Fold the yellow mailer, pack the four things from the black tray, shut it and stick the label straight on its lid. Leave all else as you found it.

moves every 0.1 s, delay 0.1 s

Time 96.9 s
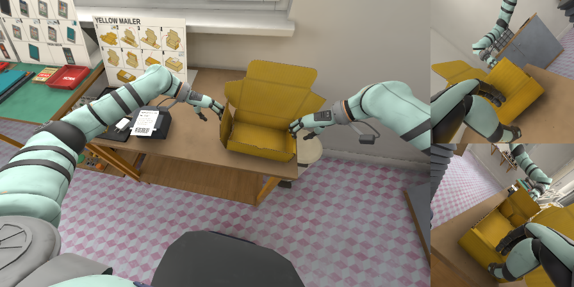C559 R563613324493600502404492526021t512521604i517553604m503557605e618569253 L493610344532595494407533517047t513491604i517431605m504431605e406574301 E514545

L529497492501500505500e519495512
Ri500510502 L527500492501500506500
Ri500510502m500497499 L525502493502500506500
Ri500510502 L522506494502500508500m500498501
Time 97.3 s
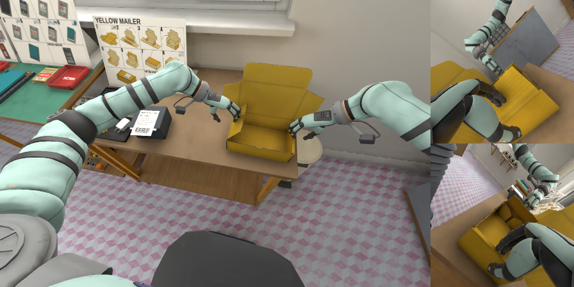C558 R563613324493600502404492526023t512521604i517555605m504559606e618569253 L505609341524597496404524517045t513491604i517434605m504431605e414571306 E514545

L518509495502500511500i501494500
Ri501510501 L513511496503500513500i501494500m500500501
Ri501510501m499495498 L507513498503500514500i501495500m500501500
Ri501510501 L503516499502500511500i500499500
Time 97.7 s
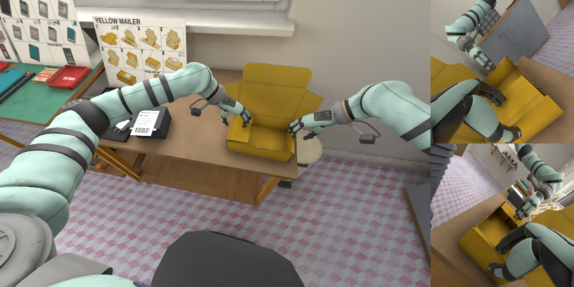C558 R563613324492600502404492526024t512521604i517557605m504560606e618569253 L512614339507600499402507518048t513491604i518429605m504431605e422568310 E514545

Rm499494497 L502518499i500501500
Rm500493497 L501515499
Ri501510501 Li500502500m499499500
Rm500492497
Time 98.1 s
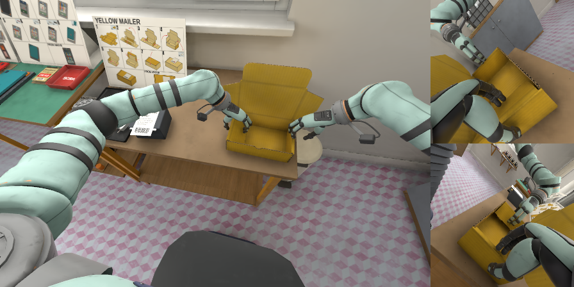C558 R563613324492600502404492526024t512521604i518557605m503560606e618569253 L512621339500600500402500518048t513491604i518429605m504430605e426569311 E514545

L499500500
Ri501510502m500492497
Ri500498500 L499502501500501500500t500495500m500500501
Ri499492499 L498506503500504500500
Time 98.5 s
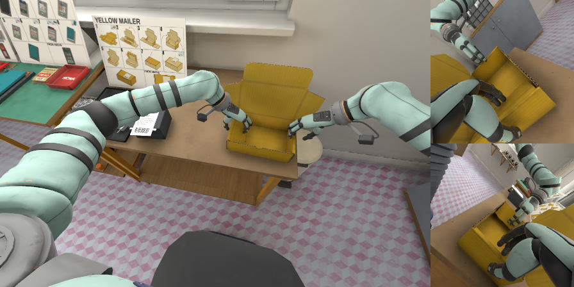C559 R562614324493600502404492526028t512521604i519567606m503556604e618569253 L512621339500600500402500518049t513491604i518430605m503428605e426570311 E514545

Rm501496500 L498509503500505501500t500495500
L497509502t500496500
Ri500498500m501496501 L497507501t500496500m500500499
Rm500497501 L497505500
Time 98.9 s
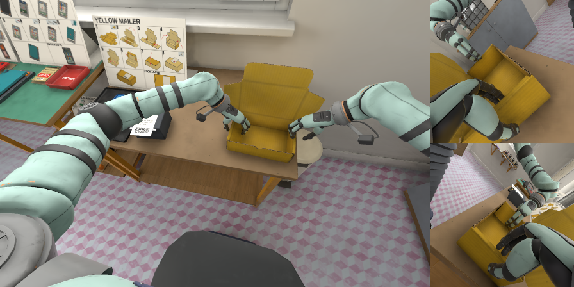C559 R562614324493600502404492526023t512521604i517559605m504556604e618569253 L511625340500600500403500523043t513485604i518430605m503428606e428571310 E514545

L497503500t500497500
L497503500t500497500
Rm500498501 L497503500
L496502500t500498500
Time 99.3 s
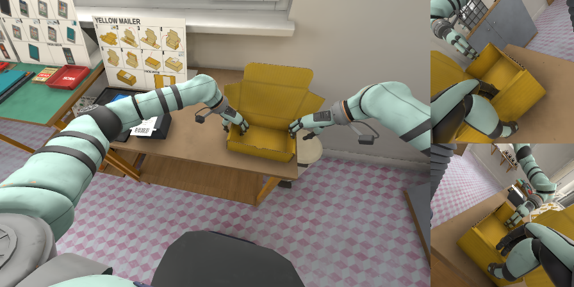C559 R562614324493600503404492526023t512521604i518558606m503556605e618569253 L510627340500600500403500523040t513482604i518430605m503428605e427573310 E514545

Rm500499501 L497502500t500498500
L497501500t500498500i500501500
L497501500t500498500
Rm500500501 L498501500t500498500
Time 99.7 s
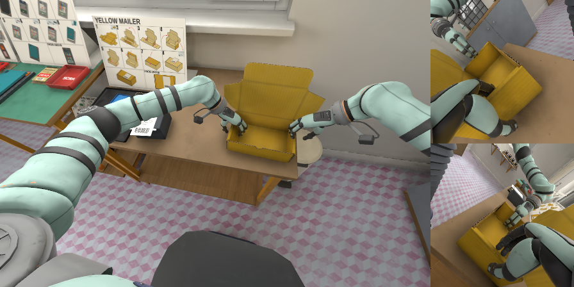C559 R563614324493600503404492526023t512521604i518558605m503556605e618569253 L509628341500600500403500523039t513480604i518429605m503428605e426573309 E514545

Lt500498500i500501500
R501503499 Lt500498500
Rm500500501 L499500500t500498500
Rm500501501 Lt500498500i500501500
hold
Lt499498500m500500501
Rm500501501
Rm500502501
Lt500499500
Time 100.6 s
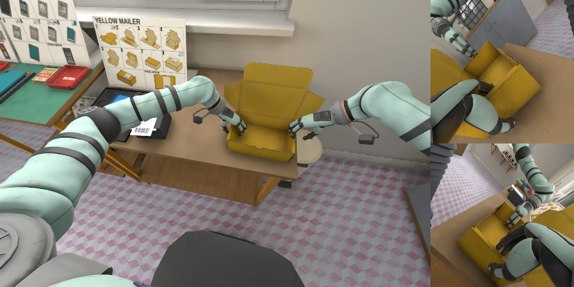C558 R563614324493600502404492526023t512521604i518558606m504557605e618569253 L508628341500600500403500523035t512475604i518428605m503426606e426573309 E514545

L499500499t500499500i499501500
Lt500499500
Rm500502502 L498499500t500499500
Lm500500499
Lt500499500
Rm500503502 Lt500499499i500505500m501502499
Lt501489496i500512500m501506500
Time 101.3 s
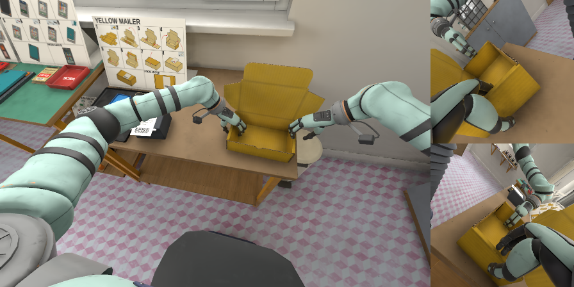C558 R563614324493600502404492526023t512521604i518558606m504557605e618569253 L508628341500600500403500523035t513473604i517427605m503425605e426573309 E514545

Ri500499499 Lt503478490i500520498m500510499
Lt504474486i499525496m500512498
L499500500t503479489
Lt503478489i499523495m500510498
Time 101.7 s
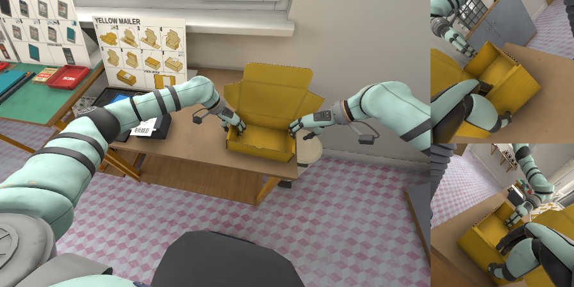C558 R563614324493600503404492526023t512521604i518557605m504557605e618569253 L508628341500600500403500523020t514465601i517432605m503431604e426573309 E514545

Lm500509499
Ri500501500 Lt503478488i500519495m500507499
Rm500504502 Lt503478489m500505500
Ri500501501m500499500 Li500516495m500505499
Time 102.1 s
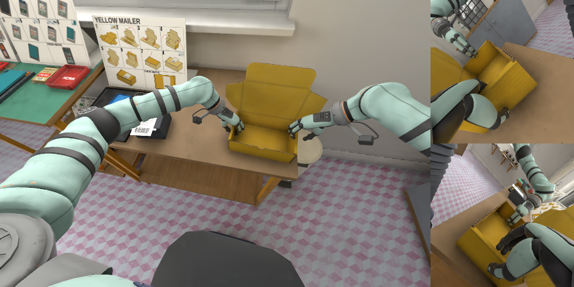C559 R563615324493600502404493526024t512521604i518557605m504559607e618569253 L508629341499600500403500523005t514458599i517442604m503439603e426573309 E514545

Ri500500501m500498499 Li500517495m500506499
Lt502481489i500518494m500507498
Rm500499499 Li500519494m500508498
hold
hold
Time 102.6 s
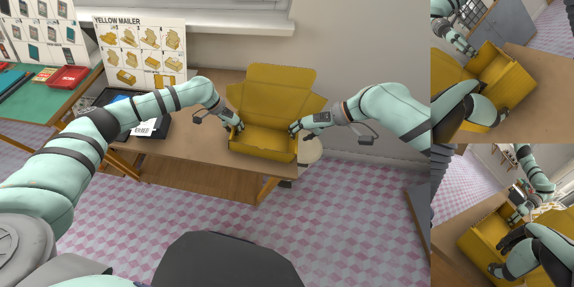C559 R563615324493600502404493526024t512521604i518558606m504558606e618569253 L508628341499600500403499523004t514457600i518441604m503440604e426573309 E514545

hold
hold
R498497499500502500500
R497494499500504500500
R496489499
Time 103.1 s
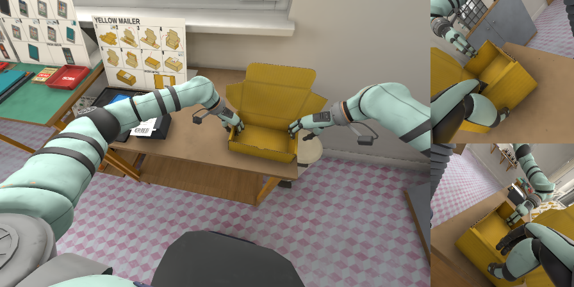C559 R562614324493600502404493528024t512521604i518558606m504558605e618569253 L508629341499600500403499523004t514457600i519442604m503440604e426573309 E514545

R495486500 L499498499
R494490501 L496498500
R492497501 L492498501m501508497
R493500501 L489499502
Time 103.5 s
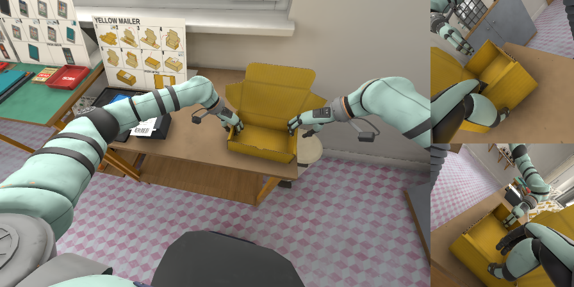C559 R560610324493600502405493529024t512521604i518558606m504558605e618567253 L507628341500600500403500523004t514457600i519442604m503440604e425573309 E514545

R495500501 L487499503
R496500500 L487499503
R497500500 L489499502
L494498501
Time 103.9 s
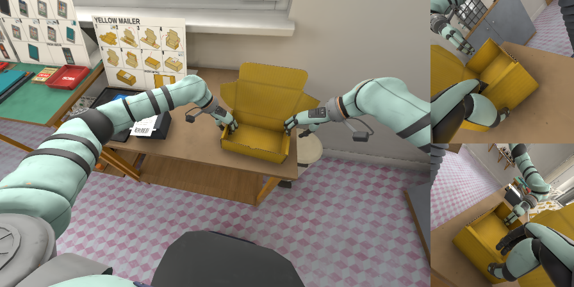C559 R558611325493600502405493529024t512521604i518558606m504558605e617568255 L501628343500600500403500523004t514458601i519442604m504440604e422573308 E514545

L498498499
hold
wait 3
R499498498
L500499500
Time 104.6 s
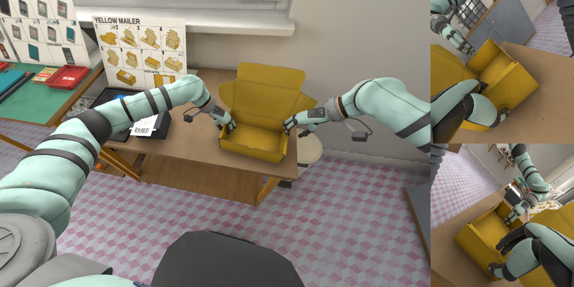C559 R558611325493600502405493529024t512521604i518558606m504558605e617568255 L500628343499600500403499523004t514458601i519442604m504440604e421573307 E514545

Lt503481489i498518494m500509496
hold
hold
R498502493500503500500 L500498499t501490495i500509498m500504499
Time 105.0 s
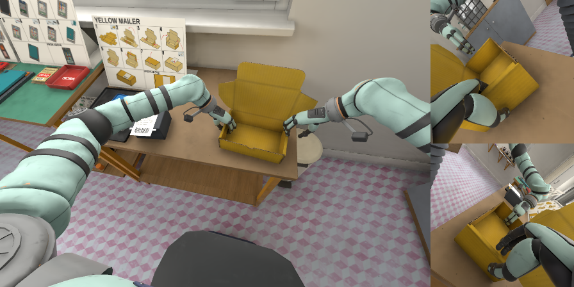C559 R558611325493600502405493529024t512521604i518558606m504558605e617568255 L501629343499600500403499523004t514458601i518442604m504440604e421573308 E514545

R497506489500505500500 Lt500499500i501500500m500500501
R498506492 Lt500501500i501499500m500499500
R499505497500501500500e500501500 L500497499t500501500i500498500m500498500
Lt500501500
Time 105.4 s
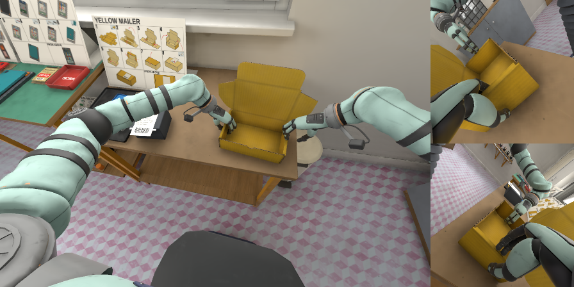C559 R557613322493600503406493534023t512521604i518557605m504557605e618569252 L501628343499600500403499523008t513460602i519440605m504439604e421573308 E514545

L501497499i500499500m500499500
L503490499500502499500t500501499
L506482499500504499500
L507479499500505499500i500501500m500501500
